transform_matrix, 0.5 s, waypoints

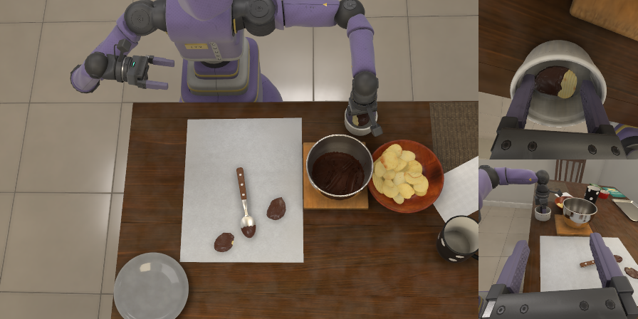R 309 -61 288, 11 99 -7, 96 -9 26, 68. L 310 442 33, 6 2 -100, 20 -98 0, 51. Camera 1113 272 1762, -36 -9 -93, -4 100 -8
right matrix: -0.256 0.960 0.114 0.309 0.100 -0.092 0.991 -0.061 0.962 0.265 -0.072 0.288; gripper: 0.068
left matrix: 0.978 0.199 0.065 0.310 0.199 -0.980 0.018 0.442 0.067 -0.005 -0.998 0.033; gripper: 0.051

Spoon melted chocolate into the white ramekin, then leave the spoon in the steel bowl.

right matrix: -0.256 0.960 0.115 0.308 0.099 -0.092 0.991 -0.062 0.962 0.265 -0.072 0.288
left matrix: 0.978 0.199 0.066 0.316 0.198 -0.980 0.019 0.419 0.069 -0.005 -0.998 0.094
